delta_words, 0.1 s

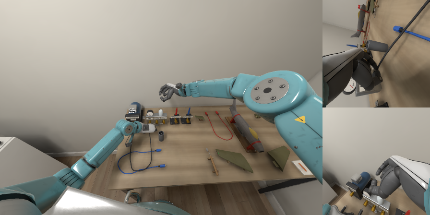R -9 389 486, -74 67 -12, -21 -6 98, 8, tips 18 31 106, 18 64 107, 6 43 74. L -74 601 405, -2 86 50, -99 5 -12, 0, tips 18 -36 106, 19 -54 108, 6 -44 65. Base. Head 12 44. Camera 640, 0 70 72, 100 0 0

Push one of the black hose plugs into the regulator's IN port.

R right 0 close 1t501499500i499500500m500500500 L right 0 tipaway 0t500497498i500503498m500500500 B500500500
